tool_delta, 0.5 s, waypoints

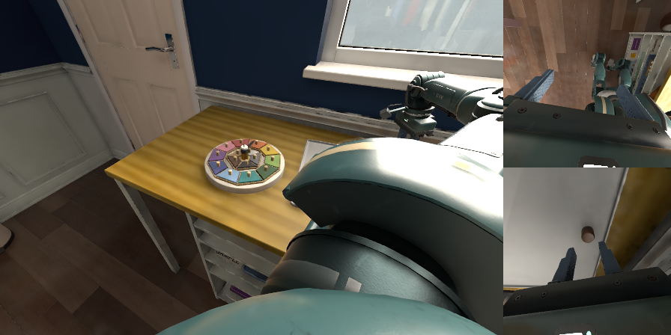R 522 372 550, 20 98 0, 0 0 100, 40. L -386 22 -179, 0 100 0, 61 0 79, 110. Base. Head -52 40. Camera 446, 0 64 77, 100 0 0

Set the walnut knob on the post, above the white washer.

R509504549500500499500 L500500500 B500500500
